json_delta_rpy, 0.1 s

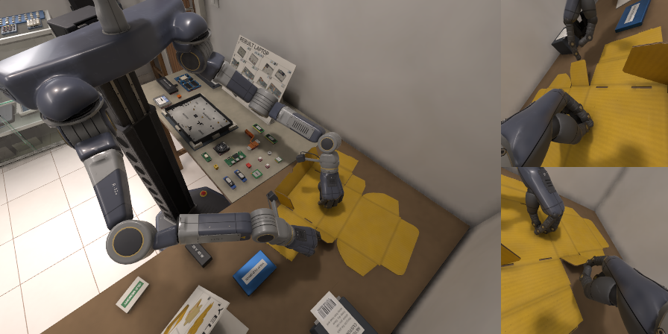R 634 -68 54, 2 9 -100, 86 51 6, 0, tips 33 78 94, 27 106 123, 5 40 64, -10 37 59, -22 37 55. L 643 133 16, 1 0 -100, -57 82 -1, 0, tips 13 -46 122, 22 -46 124, 5 -49 124, -12 -51 122, -28 -53 109. Base. Camera 648 -389 805, -32 53 -78, 87 50 -2

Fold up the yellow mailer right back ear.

{"right": {"position": {"x": 1.4, "y": 11.8, "z": 4.7}}}
